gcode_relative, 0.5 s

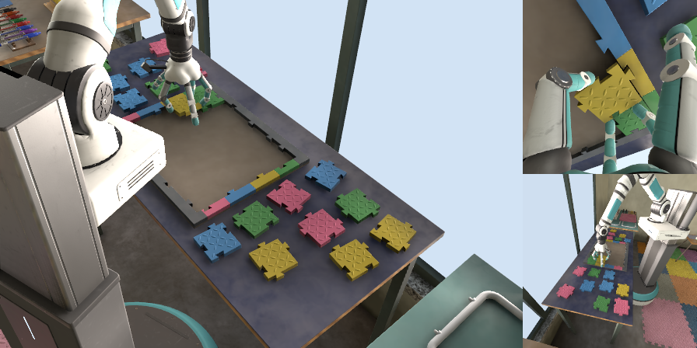R 589 155 41, 0 0 -100, 94 -35 0, 81, tips 0 -49 147, 106 -34 135, 28 39 147, -29 40 146, -105 -34 135. Base. Camera -363 -617 938, 63 34 -70, 50 -86 3

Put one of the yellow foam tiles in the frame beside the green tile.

G91 G1 X0.2 Y-0.2 Z-2.7 A0.0 B0.0 C0.0 S77.5
M100 (middle) -1.3 -0.8 0.7
